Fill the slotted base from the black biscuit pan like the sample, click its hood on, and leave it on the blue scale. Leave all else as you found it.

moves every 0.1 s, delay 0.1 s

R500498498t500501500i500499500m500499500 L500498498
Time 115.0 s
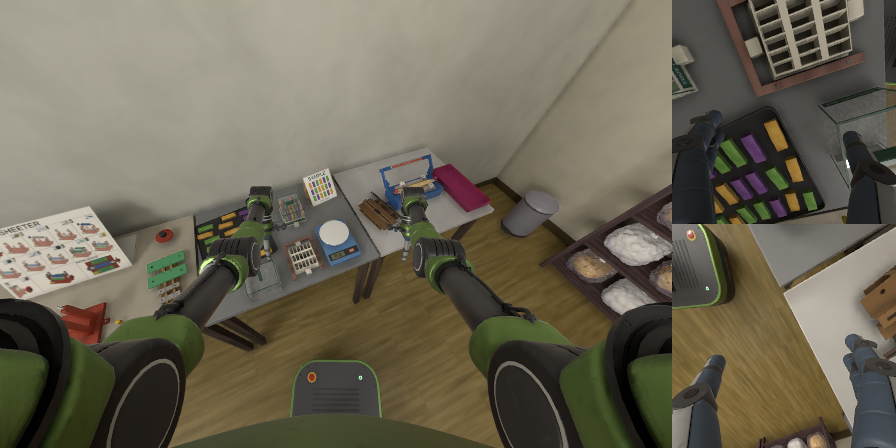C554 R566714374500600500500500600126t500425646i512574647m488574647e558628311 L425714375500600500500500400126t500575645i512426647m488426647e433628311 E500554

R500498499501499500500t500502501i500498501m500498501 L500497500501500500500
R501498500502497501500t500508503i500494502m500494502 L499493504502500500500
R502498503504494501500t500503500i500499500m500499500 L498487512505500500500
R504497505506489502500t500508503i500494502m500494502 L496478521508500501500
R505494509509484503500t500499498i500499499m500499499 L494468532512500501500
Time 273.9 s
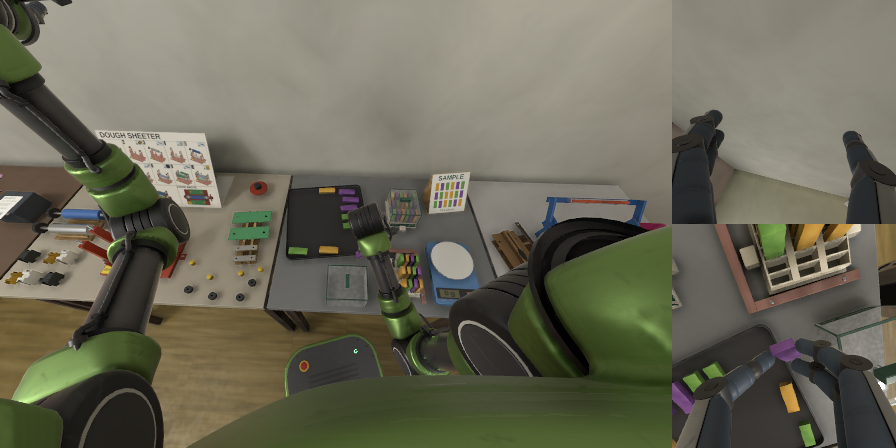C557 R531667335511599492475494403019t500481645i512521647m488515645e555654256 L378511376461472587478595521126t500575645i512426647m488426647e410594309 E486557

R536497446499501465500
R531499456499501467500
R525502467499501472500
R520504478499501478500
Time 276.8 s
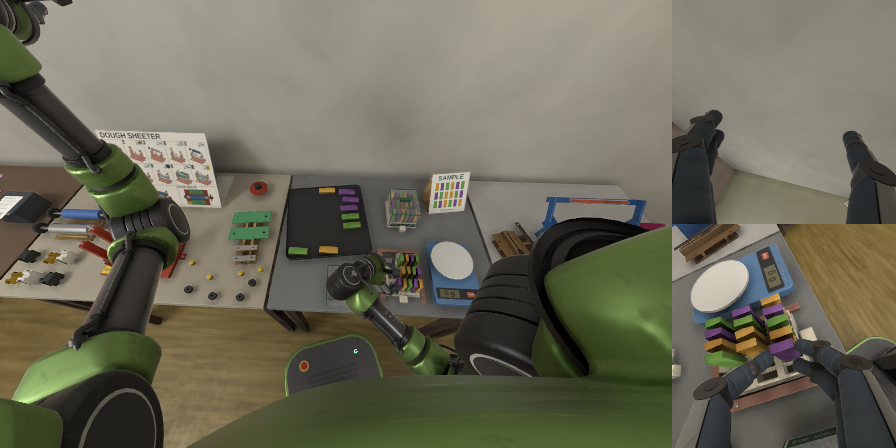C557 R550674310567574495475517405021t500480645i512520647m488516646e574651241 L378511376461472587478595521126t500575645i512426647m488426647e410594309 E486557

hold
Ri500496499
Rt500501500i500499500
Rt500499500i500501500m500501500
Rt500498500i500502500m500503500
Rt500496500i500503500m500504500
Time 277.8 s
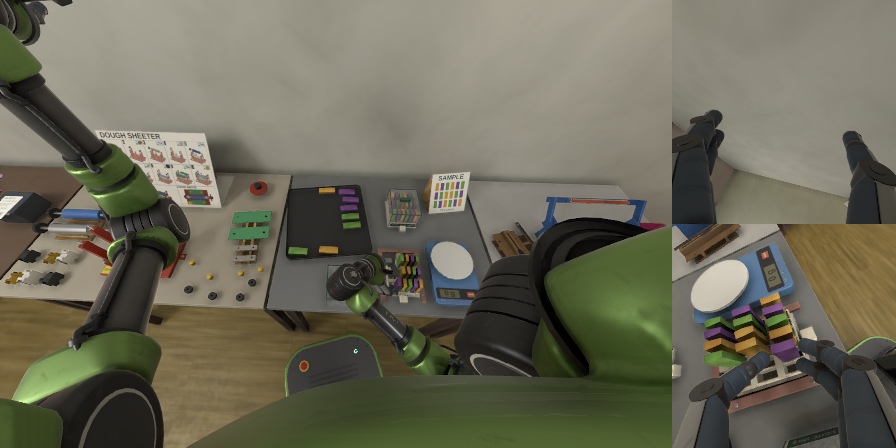C557 R550674310567574495475517405029t500476646i512524647m488521646e574651241 L378511376461472587478595521126t500575645i512426647m488426647e410594309 E486557

R497497499m500502501
R494492499500500501500
R491483500501500505500
R488474502501499510500i500499499
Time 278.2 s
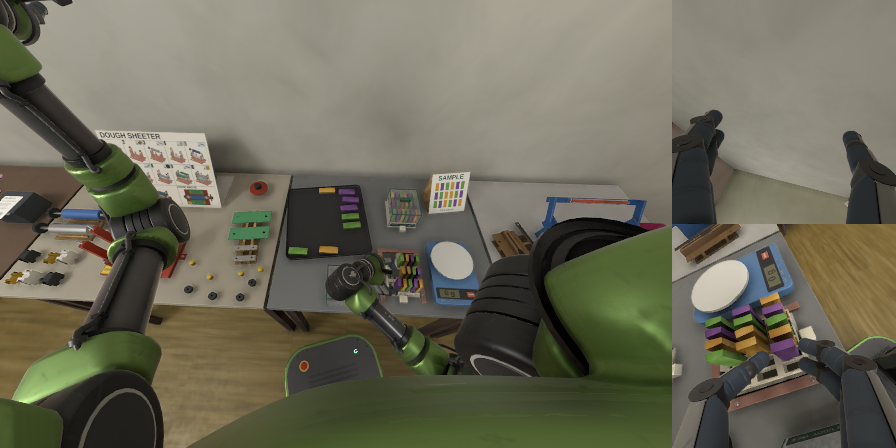C557 R550673310567574495475517405031t500476646i512524647m488523647e573651242 L378511376461472587478595521126t500575645i512426647m488426647e410594309 E486557

R481470506502499517500
R472471511503498524500
R460477517504498529500
R450483523505498533500
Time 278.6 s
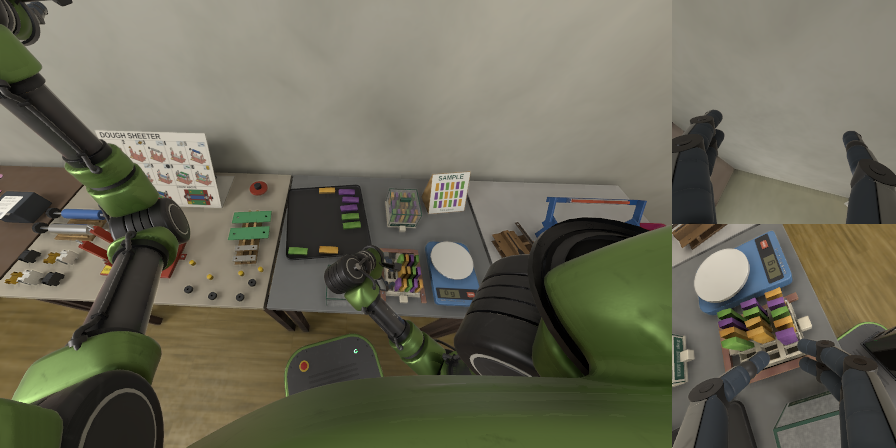C557 R543664312554584498473515405031t500476646i512523646m488524647e570652244 L378511376461472587478595521126t500575645i512426647m488426647e410594309 E486557

R441491528505498534500
R436497532505497535500
R434503533504497534500
R433508534504497533500
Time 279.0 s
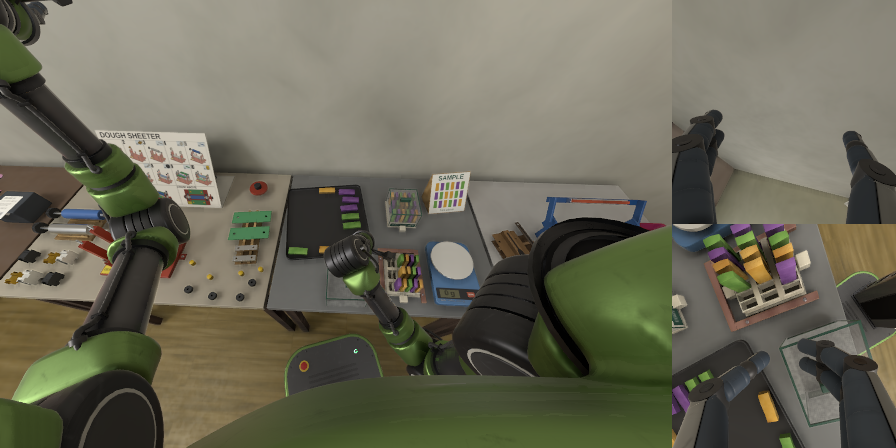C557 R524661320519598503471509405031t500475646i512523646m488524647e561654251 L378511376461472587478595521126t500575645i512426647m488426647e410594309 E486557

R433512533504498533500
R434516533505498533500
R436520533505498534500
R439523531505498535500
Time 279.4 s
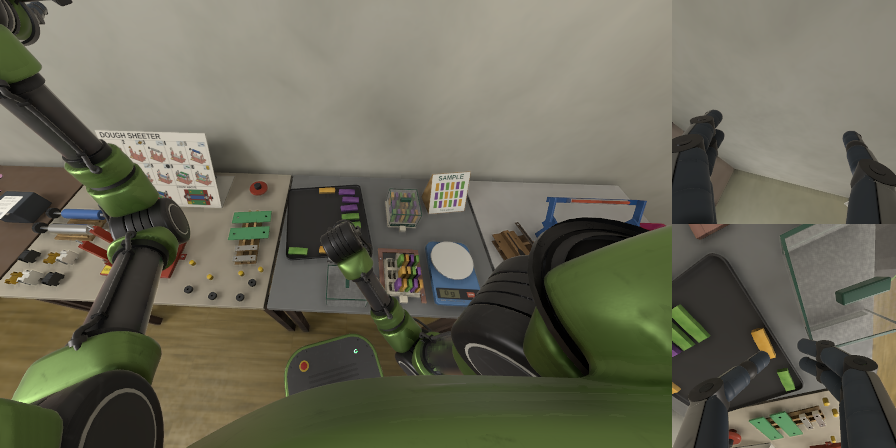C557 R501664332482598507472502404031t500475646i512523646m488524647e556654255 L378511376461472587478595521126t500575645i512426647m488426647e410594309 E486557

R446525528505498535500
R455525523504498534500
R468523516504498529500
R479520511503499524500
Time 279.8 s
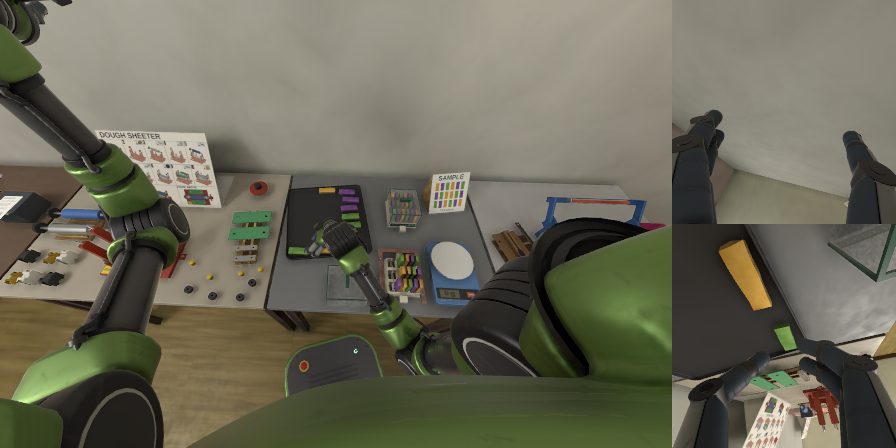C557 R481671342446583511475496403031t500475646i512523646m488524647e556654255 L378511376461472587478595521126t500575645i512426647m488426647e410594309 E486557

R488516506503499518500
R494513503502500512500
R498508501501500507500
hold
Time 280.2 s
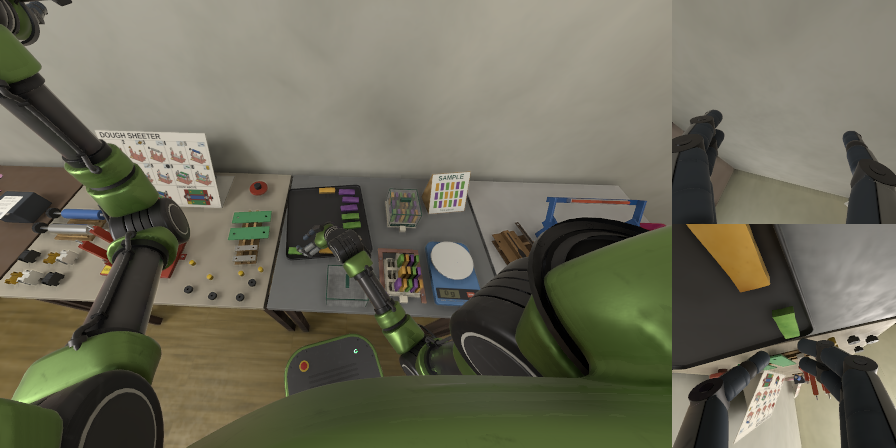C557 R474677345428568512478493403031t500475646i512523646m488524647e558654251 L378511376461472587478595521126t500575645i512426647m488426647e410594309 E486557

hold
R500501499
hold
hold
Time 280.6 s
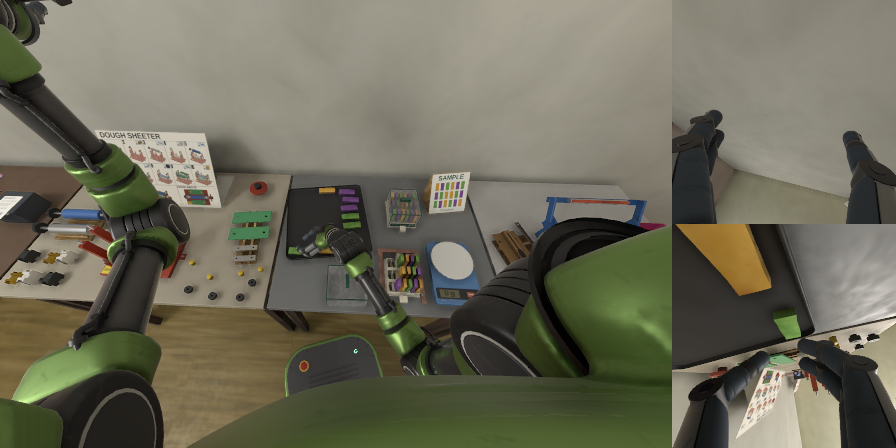C557 R474678345426566512478493403031t500475646i512523646m488524647e559654250 L378511376461472587478595521126t500575645i512426647m488426647e410594309 E486557

hold
R499501499501500500500
R496502499501499500500
R494505498
R492508499
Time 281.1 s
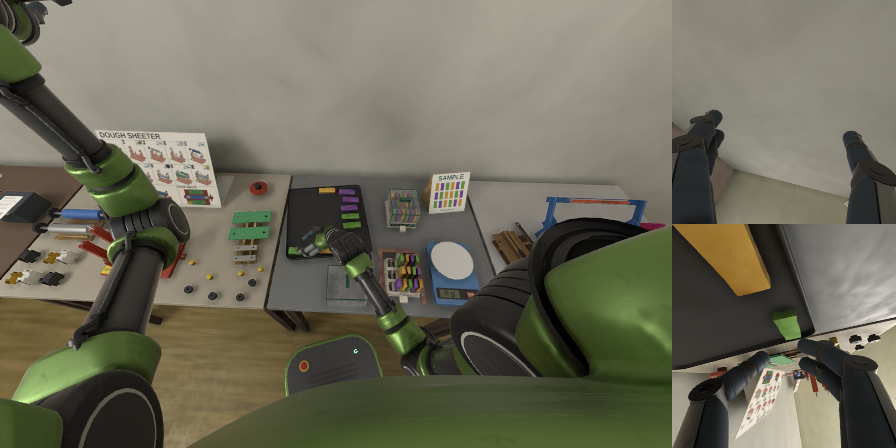C557 R473678345426566512478493403031t500475646i512523646m488524647e559654251 L378511376461472587478595521126t500575645i512426647m488426647e410594309 E486557

R493511499
R494513499
R497512499
R498509499
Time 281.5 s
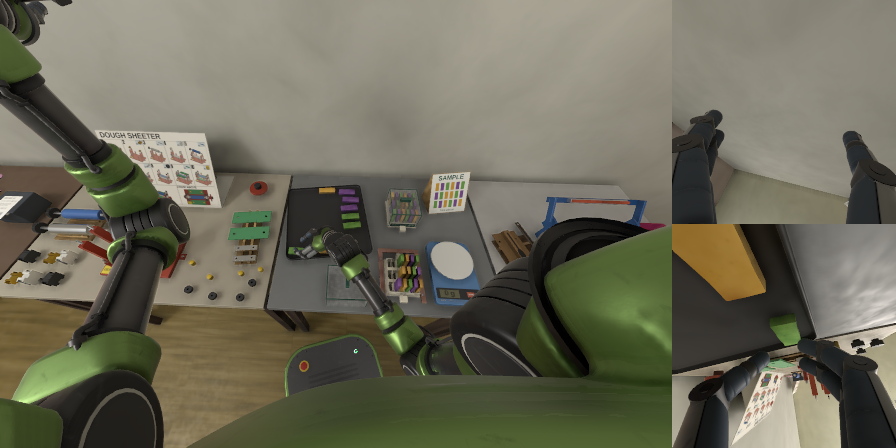C557 R471682345426566512479494403031t500475646i512523646m488524647e558654251 L378511376461472587478595521126t500575645i512426647m488426647e410594309 E486557

R500506502
R501502505
R501500508
R501499508
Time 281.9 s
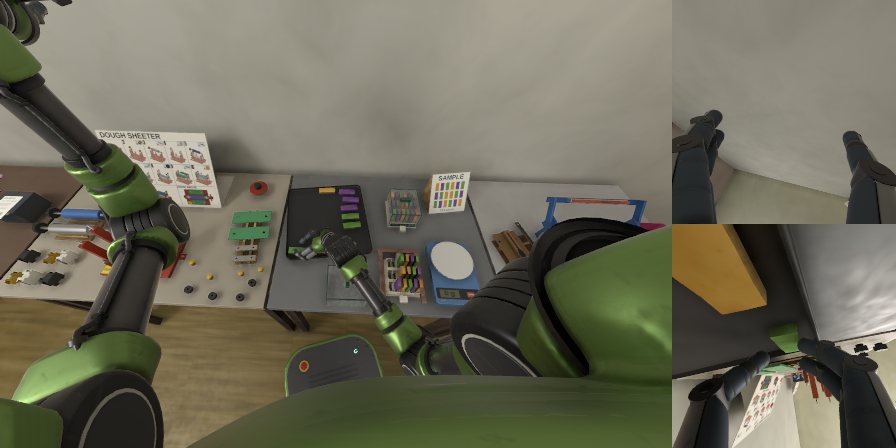C557 R470684346426566512479494403031t500475646i512523646m488524647e558654252 L378511376461472587478595521126t500575645i512426647m488426647e410594309 E486557

R501497504i500501501
R503493501
R506488498498498500500
R509486497495497500500
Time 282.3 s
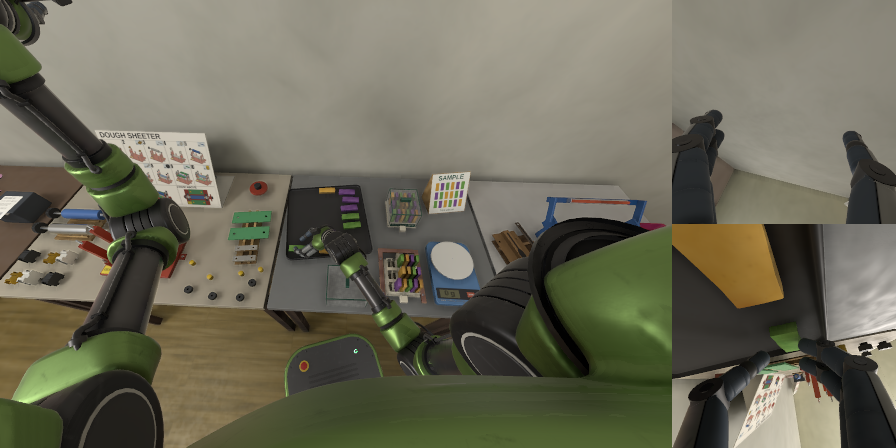C557 R468687346426566512478493403031t500475646i512524647m488524647e554658251 L376514375461472588478595521126t500575645i512426647m488426647e408598308 E486557

R511487497491496500500i500499500
R511490498490496500500
R509494499490496500500
R506497499492496500500
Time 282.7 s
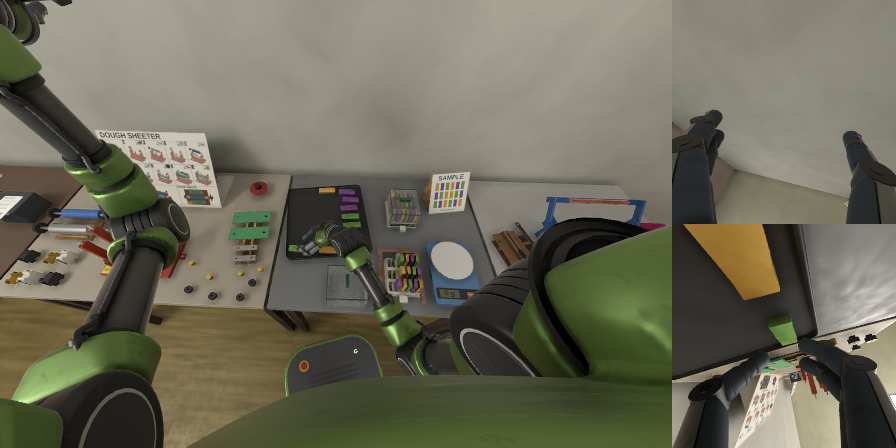C557 R473680347426567504482486403031t500475646i512524647m488524647e556654255 L378511376461472587478595521126t500575645i512426647m488426647e410594309 E486557

R503498499
hold
hold
hold
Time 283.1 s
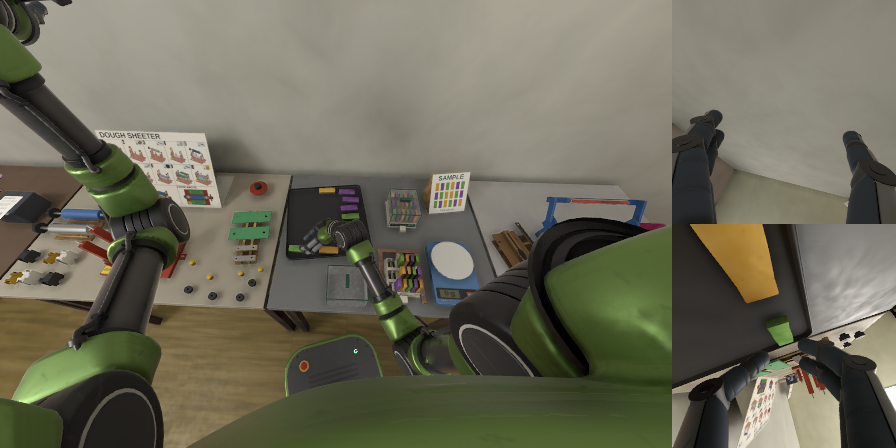C557 R473683345426567497485479403031t500475646i512523647m488524647e552658255 L376514375461472588478595521126t500575645i512426647m488426647e408598308 E486557

R501501499500501501500
R500502499500503501500
R500505499499505500500
R499508498499507500500
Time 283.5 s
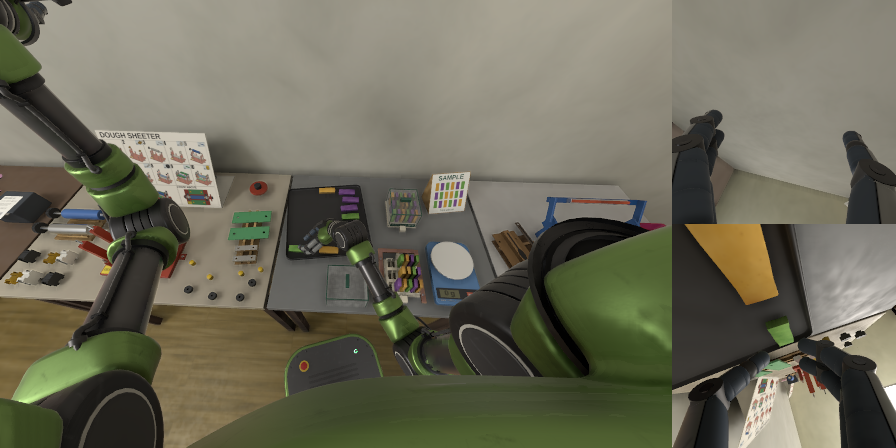C557 R473683345425567498483479404031t500475646i512523647m488524647e552658254 L376514375461472588478595521126t500575645i512426647m488426647e408598308 E486557

R499512498499507500500
R500516498500506500500
R500516499
R500515499t500504500i500495500m500495500
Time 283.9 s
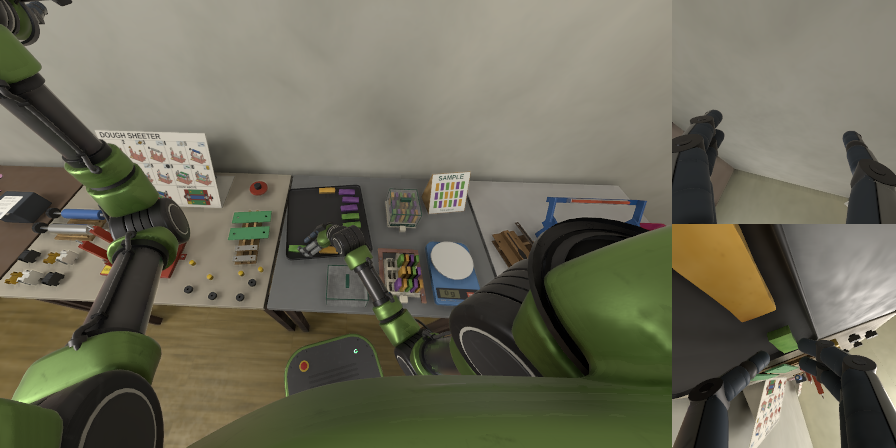C557 R474684347426567502477478405031t500475646i512523647m488524647e555654255 L378511376461472587478595521126t500575645i512426647m488426647e410594309 E486557

R500511500t500505500i500494500m500494500
R501507499t500505500m500494500
Rt500502499i500497499m500498499
Rt500504499i500495498m500498499
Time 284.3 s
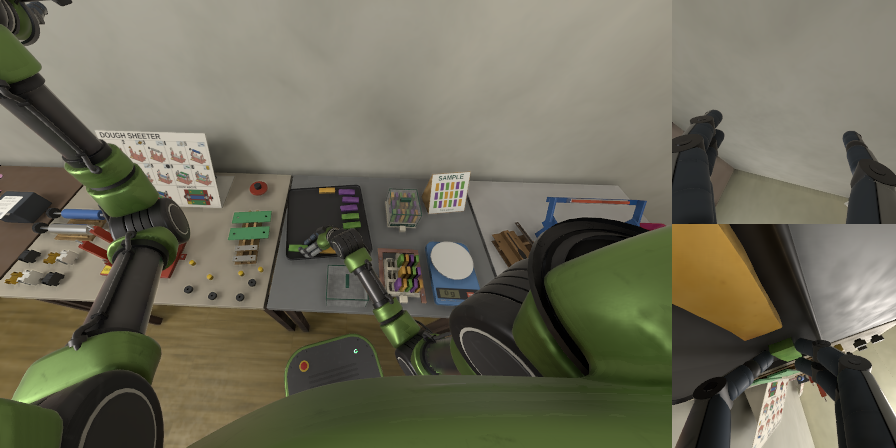C557 R474687347425566504476478405023t500480646i512520648m488518647e556654254 L378511376461472587478595521126t500575645i512426647m488426647e410594309 E486557

Rt500506498i500493497m500497498
hold
Rt500506498i500492498m500496499
hold
R500500498
R500495498
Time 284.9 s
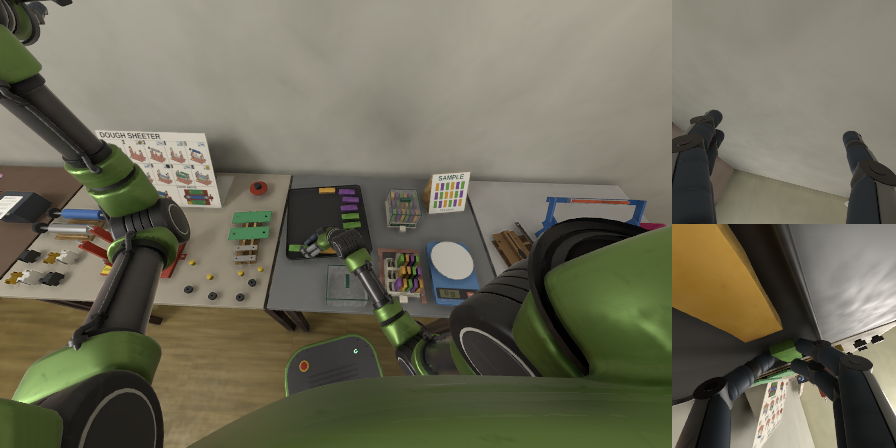C557 R474687347425566504476478405019t500481644i512520647m488513645e556654254 L378511376461472587478595521126t500575645i512426647m488426647e410594309 E486557

R501486499499500498500
R502474499499499494500t500504499m500501500
R506463498499499488500t500502500i500493498m500503501
R514456495498499482500t500501500i500494498
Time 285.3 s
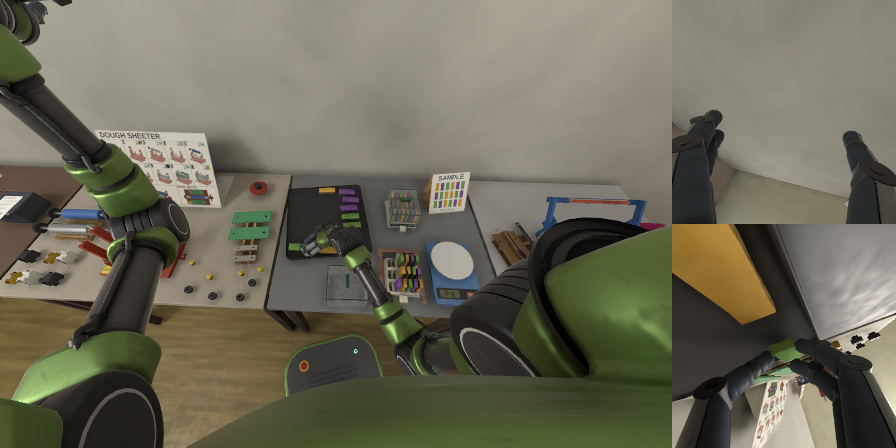C557 R472686345428569503475478406019t500481645i512520647m488513645e553658253 L376514375461472588478595521126t500575645i512426647m488426647e408598308 E486557

R525452490498499476500t500502500
R539450486497498470500t500504499i500494498
R551451482496498467500t500505499i500493498m500499500
R561454478496498466500t500506498
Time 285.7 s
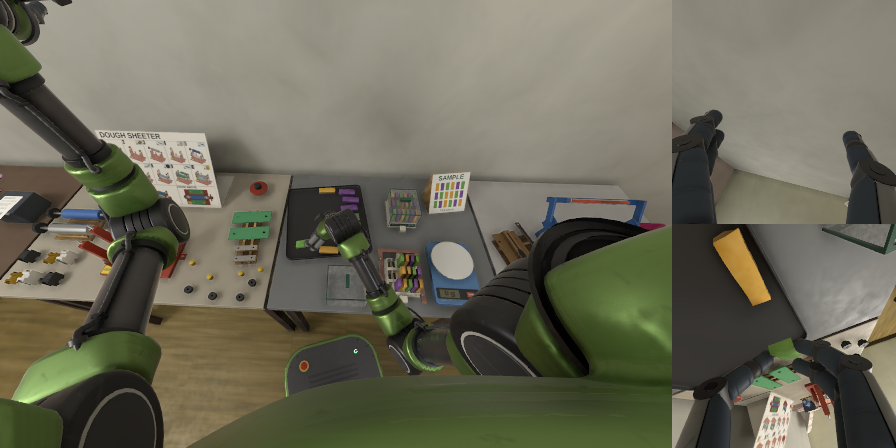C557 R482671342450587501471484406021t500480645i512520647m488516646e549658259 L376514375461472588478595521126t500575645i512426647m488426647e408598308 E486557

R567461476496498466500t500506498i500492498m500498499
R572468474496498466500t500506498
R574476474496498466500t500506498i500491497m500498499
R576482473495498466500m500499500
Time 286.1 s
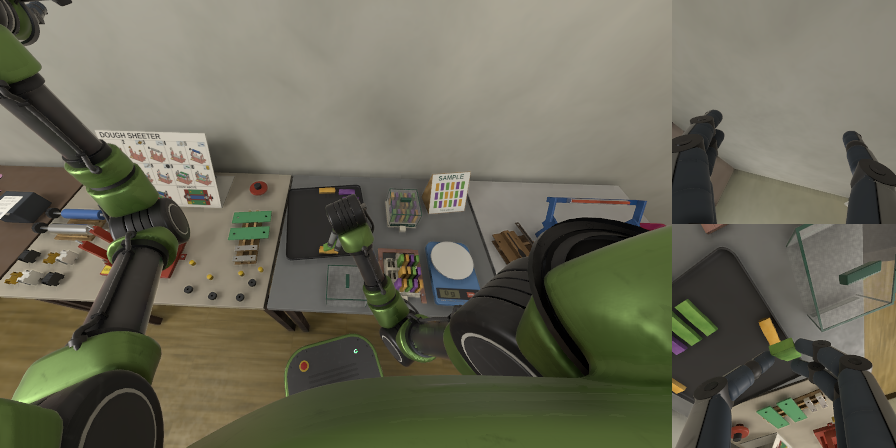C557 R505659335486599497468492405019t500481645i512520647m488514645e545657265 L376514375461472588478595521126t500575645i512426647m488426647e408598308 E486557

R576490473495498465500
R575498473495498463500
R571507474496498462500
R563516477496498463500
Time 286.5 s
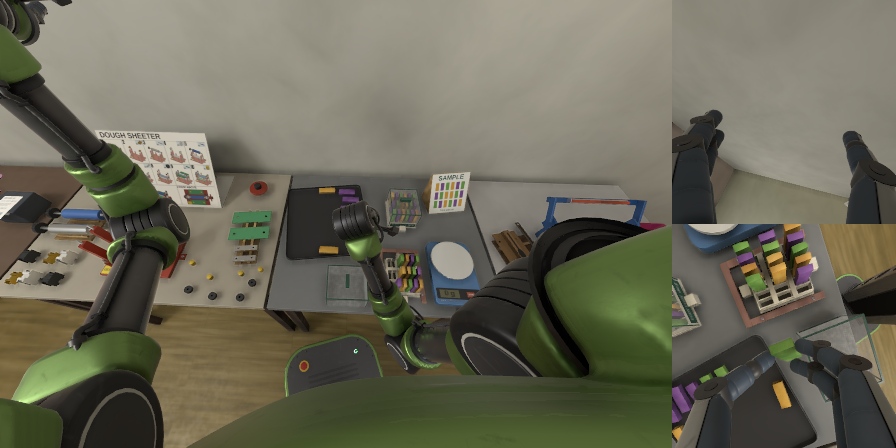C557 R530656326525597492469500405018t500481645i512520647m488513645e547657261 L376514375461472588478595521126t500575645i512426647m488426647e408598308 E486557

R550525482496498466500
R536533487497498471500
R522534492498498478500t500503500i500492498m500501501
R512530495499499485500t500501500i500494498m500503501
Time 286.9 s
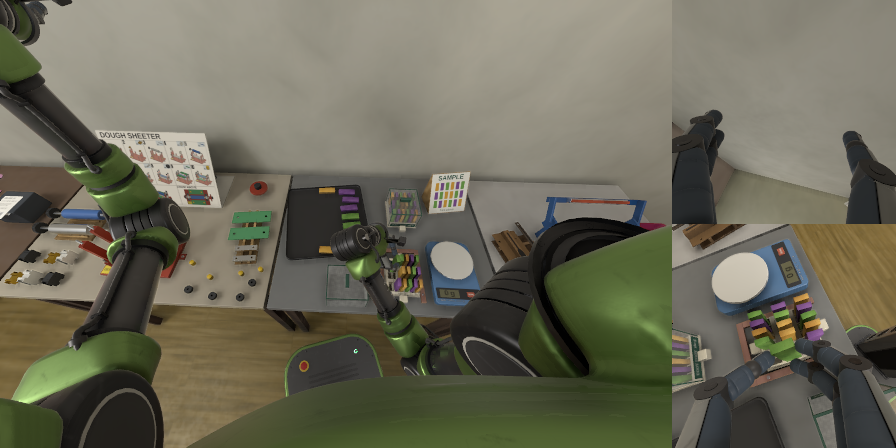C557 R549660322558580489472507404018t500481645i512520647m488513645e559654251 L378511376461472587478595521126t500575645i512426647m488426647e410594309 E486557

R506521497499499492500
R503512498500500496500
R501505499t500503499i500495499
hold
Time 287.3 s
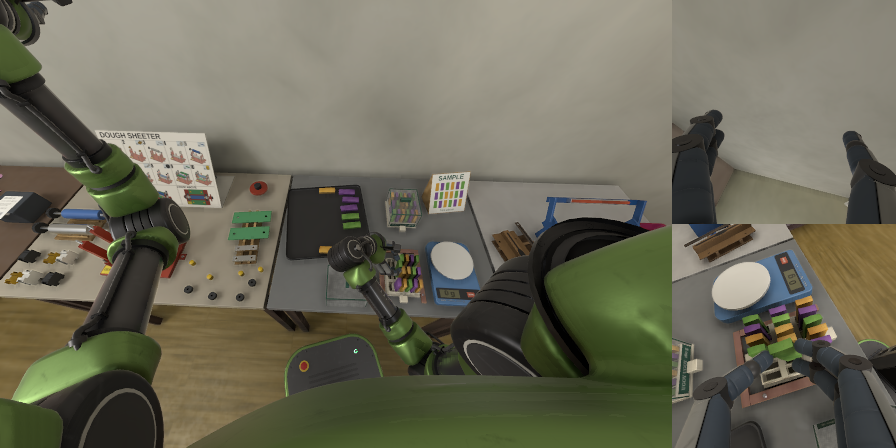C557 R551667322567574489474509404021t500480645i512519647m488516646e562653247 L378511376461472587478595521126t500575645i512426647m488426647e410594309 E486557

hold
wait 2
R501501499
R501502500
R501504500
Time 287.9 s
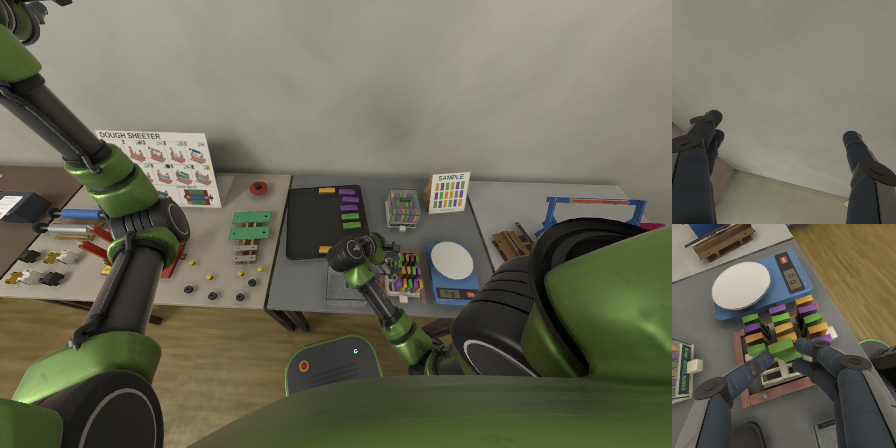C557 R551667322567574489474510404021t500480645i512520647m488516646e562653247 L378511376461472587478595521126t500575645i512426647m488426647e410594309 E486557

R500505499
R500506499
R500506498
R501506498502500500500
